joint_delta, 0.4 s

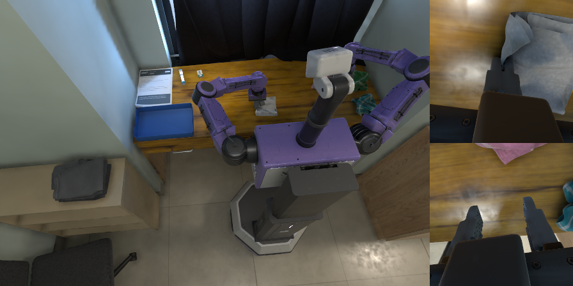R joints 146 41 14 98 -31 -70 34, 511 -355 142, 0 0 -100, 9 -100 0, 54. L joints 95 25 66 92 -62 -77 82, 499 59 17, 0 -6 -100, -7 -100 6, 3. Torso joints 667. Base. Camera -342 318 1179, 47 0 -88, -8 -100 -4

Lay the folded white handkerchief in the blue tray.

R501500500500500500500500 L488594532544513556420497 B500500500
